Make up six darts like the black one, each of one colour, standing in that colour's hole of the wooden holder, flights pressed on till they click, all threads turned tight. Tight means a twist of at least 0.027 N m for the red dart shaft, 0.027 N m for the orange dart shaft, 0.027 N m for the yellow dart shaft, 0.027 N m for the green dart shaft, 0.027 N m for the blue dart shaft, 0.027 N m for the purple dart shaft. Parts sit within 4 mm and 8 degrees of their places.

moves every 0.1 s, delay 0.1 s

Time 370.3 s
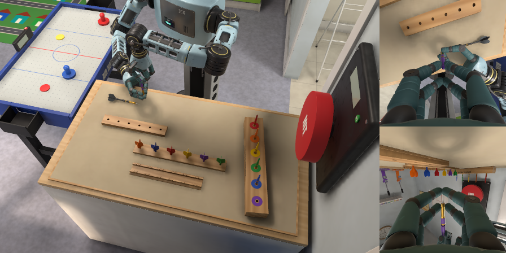C554 R449754485555519418583500556000t518493630i519506631m481511632r481490632e409755605 L453730487498600502414497550000t518509630i519492630m481495630r481506630e527687468

L506501496500546500500
L507500493500562500500
L506500491500569500500e502505499
L504500490500571500500e499502500
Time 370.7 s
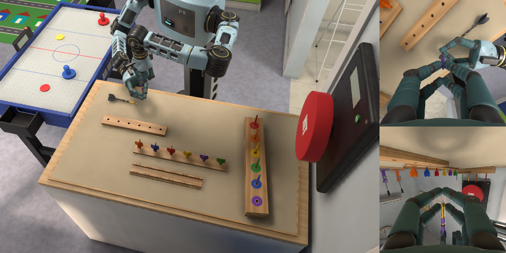C554 R449754485555519418583500556000t518493630i519506631m481511632r481490632e409755605 L455730486500600503451497587000t518509630i519492630m481495630r481506630e528689468

L502500490500572500500
L499500490500572500500
L497500491500571500500
L495500492500571500500
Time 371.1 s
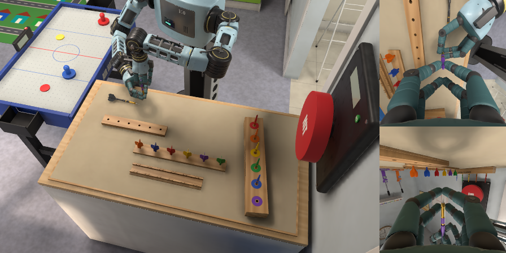C554 R449754485555519418583500556000t518493630i519506631m481511632r481490632e409756605 L455730482502600502532497595000t518509630i519492630m481495630r481506630e528690468

L493500493500571500500e491502502
L492500495500572500500e489500503
L491500497499572500500e489499503
L490500499499572501500e489500503
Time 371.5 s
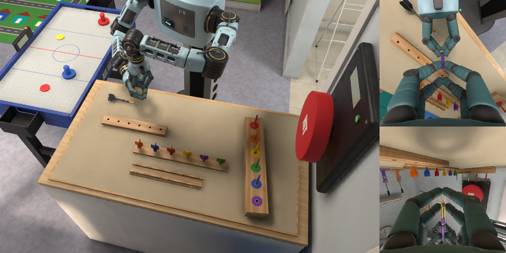C554 R449754485555519418583500556000t518493630i519506631m481511632r481490632e409756605 L452730479503600501592497539000t518509630i519492630m481495630r481506630e525691468

L490500501500571501500e489500503
L490500504500571500500
L491500505500571500500
L492500508500572500500
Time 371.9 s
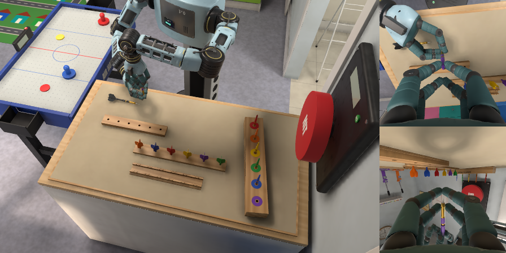C554 R449754485555519418583500556000t518493630i519506631m481511632r481490632e409756605 L448730479502600498590498457000t518509630i519492630m481495630r481506630e522691469

L494500509500572500500
L496500511500572501500e496500501
L498500512500571501500
L501500512500571501500
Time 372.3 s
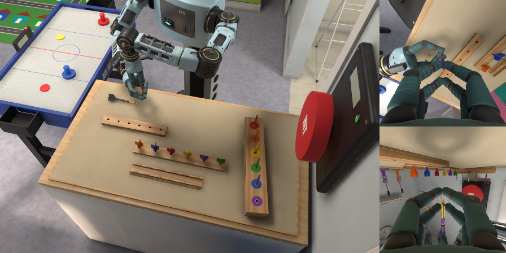C554 R449754485555519418583500556000t518493630i519506631m481511632r481490632e409756605 L446730482500600498527498404000t518509630i519492630m481495630r481506630e519693470

L503500512500571500500
L505500511500571500500
L507500509500571500500e505504498
L509500508500572501500e508503497
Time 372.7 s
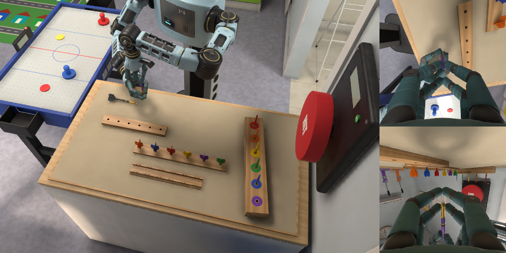C554 R449754485555519418583500556000t518493630i519506631m481511632r481490632e409755605 L447730486498600499446498416000t518509630i519492630m481495630r481506630e520694470

L510500506500572500500e509503497
L511500505500572500500e509504497
L511500503500567500500e506503498
L508500501500548500500
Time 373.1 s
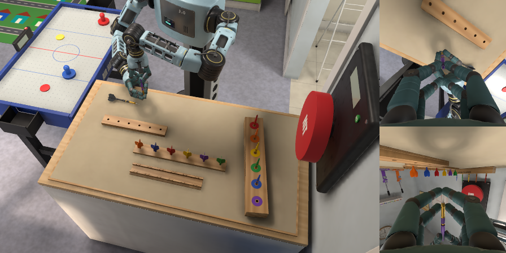C554 R449754485555519418583500556000t518493630i519506631m481511632r481490632e409755605 L450730488498600501401498485000t518509630i519492630m481495630r481506630e522694469

hold
hold
hold
hold
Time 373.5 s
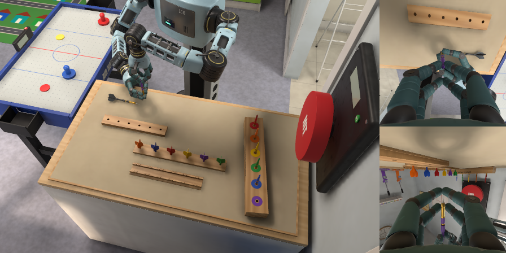C554 R449754485555519418583500556000t518493630i519506631m481511632r481490632e409756605 L451730488498600501401498516000t518509630i519492630m481495630r481506630e524695468

hold
Rt500499500i500500499m500496498r500503498
Rt500495501i500506500m500501499r500498499
Rt500492501i500510501m500505500r500494500
Ri500509501m500505500
Rm500504500 L501499501
Rr500498500
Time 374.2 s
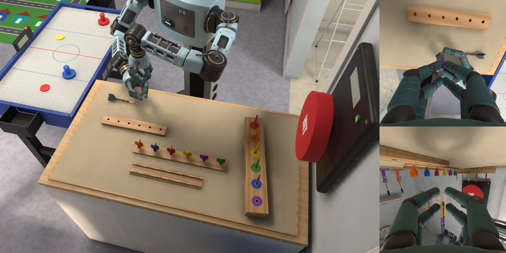C554 R449754485555519418583500556012t518486631i519513631m481514632r481486631e409756605 L451730488498600501401498516000t518509630i519492630m481495630r481506630e524695468

hold
hold
hold
R500499502 L502499500
R496498508 L505498495
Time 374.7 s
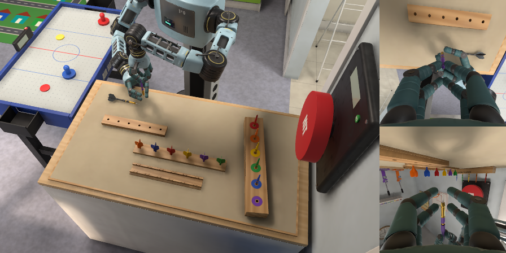C554 R449754485555519418583500556015t518484631i519516631m481516631r481484631e409756605 L451730488498600501401498516000t518509630i519492630m481495630r481506630e524695468

R491496514 L510496490
R486496517 L515496490500497500500
R480496518 L521498494500493500500
R469496521 L534502499500486500500
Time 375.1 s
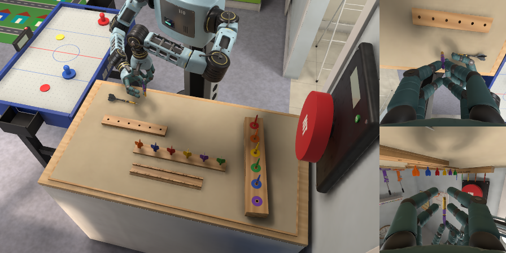C554 R446753490555519418583500556015t518484631i519516631m481516631r481484631e408754609 L455729485498600501401498514000t518509630i519492630m481495630r481506630e527695468

R458495525 L544505503501480499500
R458496525 L545506506501479499500
R465497520 L538505506501482499500
R479498512 L523503504500488499500
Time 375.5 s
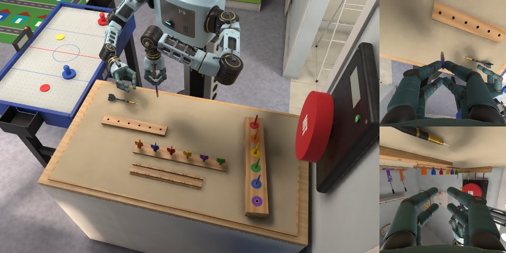C554 R433752498555519418583500556015t518484631i519516631m481516631r481484631e404750618 L468731486497600501400498493000t518509630i519492630m481495630r481506630e539697466

hold
R497499502
L501500501
hold
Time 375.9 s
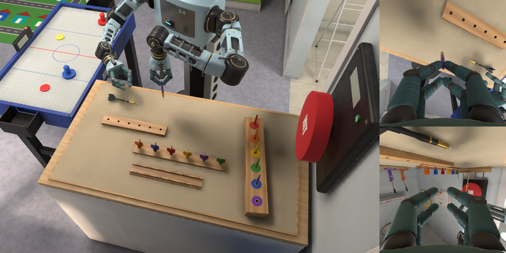C554 R429752500555519418583500556015t518484631i519516631m481516631r481484631e403748621 L472731486498600501401498485000t518509630i519492630m481495630r481506630e544698465

hold
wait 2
B499502497
B496506489
L502499501 B492512476
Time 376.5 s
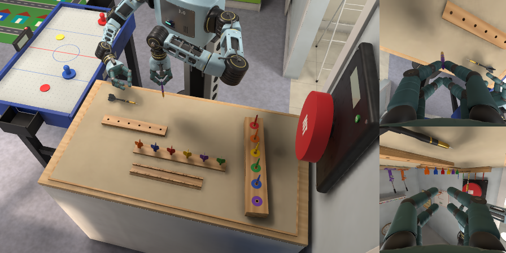C554 R429752500555519418583500556015t518484631i519516631m481516631r481484631e404748621 L472731486498600501401499486000t518509630i519492630m481495630r481506630e544698465

B488519463
B485525451
B482531441
B480535433
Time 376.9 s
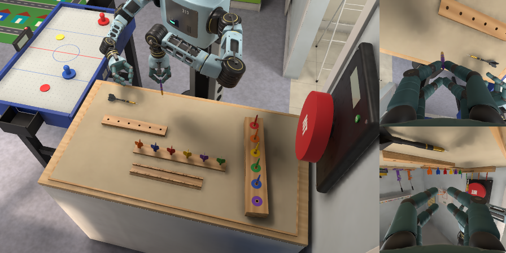C554 R429752507546518413588500547015t518484631i519516631m481516631r481484631e417748630 L471731490499600501400499495000t518509630i519492630m481495630r481506630e540697461

B479538428
B478540424
B477541422
B477540422
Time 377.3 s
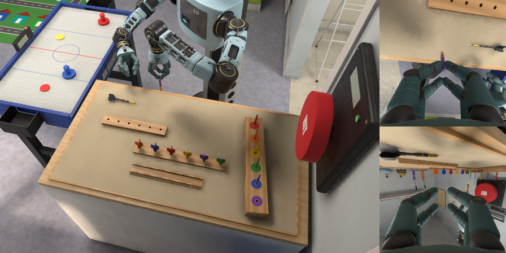C554 R433752522527518406596500528015t518484631i519516631m481516631r481484631e446748645 L470731496499600502401499516000t518509630i519492630m481495630r481506630e532698454

B478539426
B480536431
B482532438
B484527448
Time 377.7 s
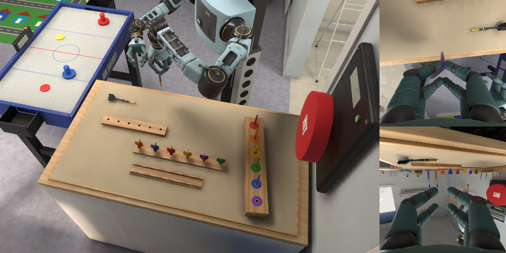C554 R440751536506519402600500506015t518484631i519516631m481516631r481484631e480748653 L471731503499600502407498538000t518509630i519492630m481495630r481506630e522698448

L500500501 B487521459
B491515471
B495508483
hold
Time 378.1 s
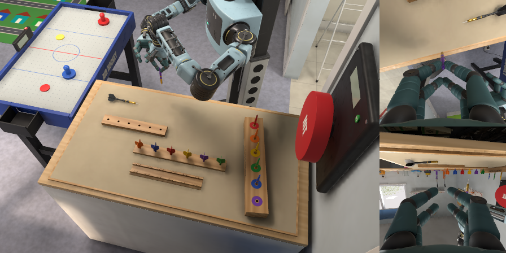C554 R446751544493519402600500493015t518484631i519516631m481516631r481484631e500748655 L472731506499600502413498549000t518509630i519492630m481495630r481506630e515698446

R500500501
hold
hold
hold
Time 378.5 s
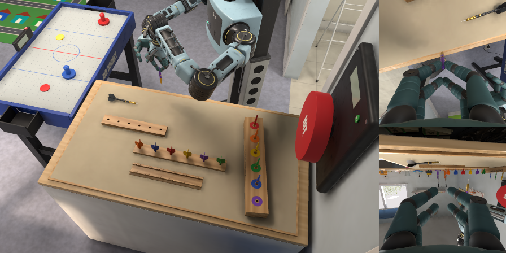C554 R446752545492519402600500492015t518484631i519516631m481516631r481484631e501748655 L471731507500600502413499550000t518509630i519492630m481495630r481506630e515698446

hold
hold
hold
L499499495500492500500
L497498489500483500500
